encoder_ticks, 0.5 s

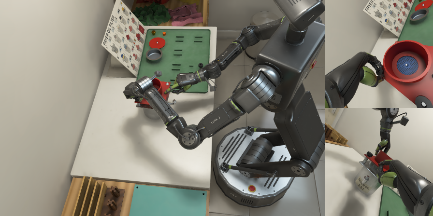R joints 48 7 -88 92 -15 -40 71, 443 211 875, 39 43 -82, 56 60 58, 0, tips 33 78 94, 29 110 122, 6 40 64, -10 38 58, -22 38 55. L joints 34 46 -18 90 48 -75 6, 556 368 925, -2 0 -100, -99 13 2, 19, tips 17 -33 123, 24 -66 125, 6 -67 125, -10 -40 60, -21 -40 54. Torso joints 447. Base. Camera -161 921 2087, 41 -40 -82, -79 -61 -9
2599,2126,1051,3095,1873,1594,2856,0,33,78,94,29,110,122,6,40,64,-10,38,58,-22,38,55,2437,2572,1845,3078,2600,1195,2113,19,17,-33,123,24,-66,125,6,-67,125,-10,-40,60,-21,-40,54,447,0,0,2048

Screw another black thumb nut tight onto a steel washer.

2601,2127,1047,3094,1882,1591,2852,0,34,78,94,28,101,124,6,40,64,-10,38,59,-22,38,54,2532,2572,1816,2884,2892,1153,1587,23,17,-30,123,24,-69,125,6,-70,125,-10,-41,59,-21,-40,54,446,0,0,2048
